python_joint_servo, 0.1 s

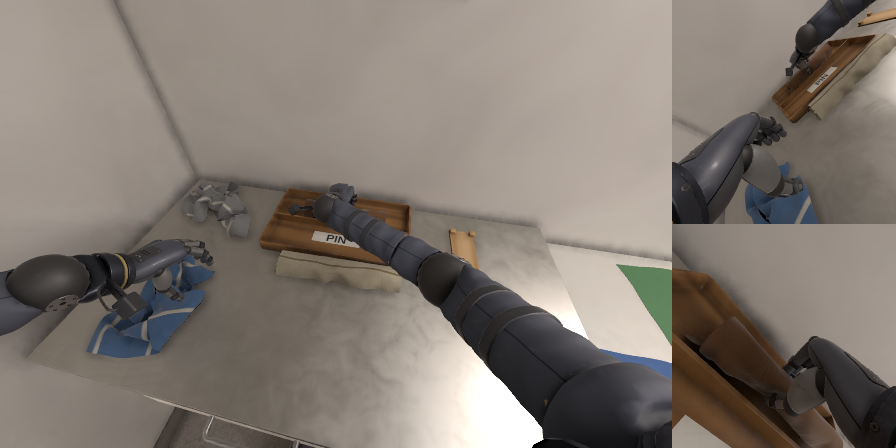R joints 57 2 -63 48 -9 -62 65, 757 -88 909, 31 -28 -91, 92 -14 36, 24, tips 19 14 126, 17 54 126, 4 52 128, -13 49 121, -28 49 109. L joints 62 83 -78 129 56 -36 29, 457 260 1012, 15 -9 -98, -85 49 -18, 69, tips 15 -5 125, 21 -89 126, 4 -89 125, -13 -89 122, -27 -90 109. Torso joints 768. Base. Head -6 46. Camera 131 -8 1481, 69 -7 -72, -10 -100 0
right.servo_j([0.989, 0.038, -1.095, 0.845, -0.157, -1.087, 1.127])
right.gripper.move(0.024)
right.move_thumb(0.019, 0.014, 0.126)
right.move_index(0.017, 0.054, 0.126)
right.move_middle(0.004, 0.052, 0.128)
right.move_ring(-0.013, 0.049, 0.121)
right.move_little(-0.028, 0.049, 0.109)
left.servo_j([1.082, 1.454, -1.360, 2.258, 0.980, -0.626, 0.504])
left.gripper.move(0.069)
left.move_thumb(0.015, -0.005, 0.125)
left.move_index(0.021, -0.089, 0.126)
left.move_middle(0.004, -0.089, 0.125)
left.move_ring(-0.013, -0.089, 0.122)
left.move_little(-0.027, -0.090, 0.109)
torso.move(0.768)
base.move(0.000, 0.000, 0.000)
head.move(-0.099, 0.801)

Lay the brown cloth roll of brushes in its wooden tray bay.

right.servo_j([0.991, 0.034, -1.094, 0.835, -0.153, -1.083, 1.123])
right.gripper.move(0.010)
right.move_thumb(0.017, 0.050, 0.118)
right.move_index(0.019, 0.035, 0.120)
right.move_middle(0.005, 0.041, 0.122)
right.move_ring(-0.012, 0.048, 0.121)
left.move_index(0.021, -0.089, 0.125)
left.move_little(-0.027, -0.091, 0.109)
head.move(-0.100, 0.803)
